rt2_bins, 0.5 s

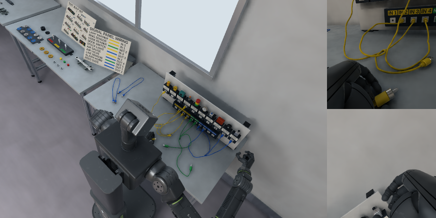R 505 -401 391, 55 79 -26, 82 -57 1, 14, tips 14 21 91, 14 59 92, 5 36 63, -8 34 55, -18 32 50. L 394 104 -1, 40 -44 -81, -79 -62 -5, 13, tips 15 -21 90, 14 -58 92, 5 -37 62, -8 -34 56, -17 -33 50. Base. Camera -244 -327 1390, 51 33 -79, 66 -74 13

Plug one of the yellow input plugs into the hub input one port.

0 128 128 128 128 128 128 210 128 128 128 128 128 128 128 128 128 128 128 128 128 128 128 128 128 128 128 128 128 236 129 125 129 128 134 128 128 128 128 128 128 128 128 128 128 128 128 128
